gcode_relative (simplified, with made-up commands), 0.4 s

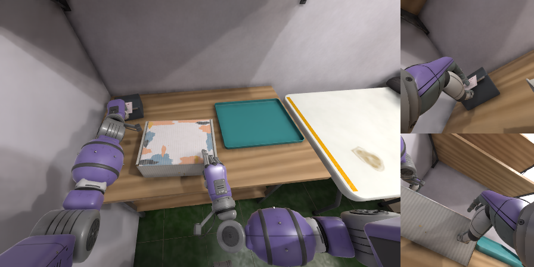R 398 -64 851, 84 11 -54, 54 -4 84, 44, tips 15 6 124, 15 87 125, 6 43 75, -10 40 66. L 712 246 840, 60 9 -80, -79 -12 -60, 6, tips 15 -32 124, 16 -61 125, 6 -43 73, -10 -40 65. Base. Head -9 52. Camera 151 -11 1334, 61 -9 -78, -15 -99 0

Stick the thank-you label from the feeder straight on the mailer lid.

T1 G91 G1 X0.0 Y0.0 Z0.0 A0.0 B0.0 C0.0 S43.8
T2 G91 G1 X2.7 Y0.5 Z6.2 A0.0 B0.0 C0.0 S0.3
T2 M100 (thumb) 0.0 -3.9 0.1
T2 M100 (index) 0.8 3.9 1.0
T2 M100 (middle) 0.3 0.0 1.1
T2 M100 (ring) 0.3 0.0 1.0
